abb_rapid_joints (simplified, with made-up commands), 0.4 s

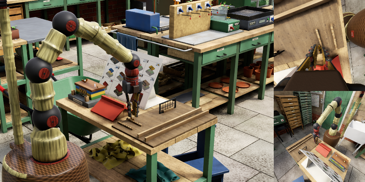R joints 5 -4 31 103 0 50 98, 498 -38 57, 0 0 -100, -97 23 0, 17. Torso joints 53. Base. Camera -760 -1544 952, 60 71 -37, 76 -65 -1
MoveAbsJ [4.8,-4.3,30.9,103.0,0.1,50.0,98.3], v10, fine, tool0;
g_MoveTo 16.7;
Set_torso [52.9];
Set_base [0.0,0.0,0.0];

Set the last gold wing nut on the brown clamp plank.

MoveAbsJ [5.3,-3.9,31.3,103.1,0.1,49.3,98.3], v10, fine, tool0;
Set_base [0.0,0.1,0.0];
